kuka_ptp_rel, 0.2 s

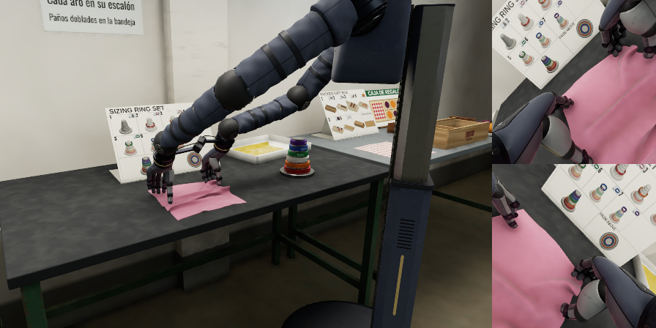R joints 37 2 -68 59 3 -76 90, 541 -18 19, -10 3 -99, 86 -50 -10, 55, tips 15 12 124, 21 82 126, 4 83 125, -12 83 121, -27 86 109. L joints 53 21 -84 42 96 -28 -41, 630 161 17, -1 4 -100, -70 71 4, 96, tips 15 12 123, 21 -105 125, 4 -106 125, -13 -107 122, -27 -101 104. Torso joints 870. Base. Camera 16 1132 453, 31 -91 -28, -94 -33 1

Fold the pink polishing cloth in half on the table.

R: PTP_REL {A1 -0.07, A2 0.05, A3 0.00, A4 -0.05, A5 -0.02, A6 0.15, A7 0.03}
R: GRIP(57.7)
R: SET_index({index_x -0.5, index_y 1.4, index_z -0.5})
R: SET_ring({ring_x 0.0, ring_y 1.8, ring_z 0.0})
L: PTP_REL {A1 0.00, A2 -0.07, A3 -0.05, A4 -0.05, A5 -0.07, A6 0.03, A7 0.09}
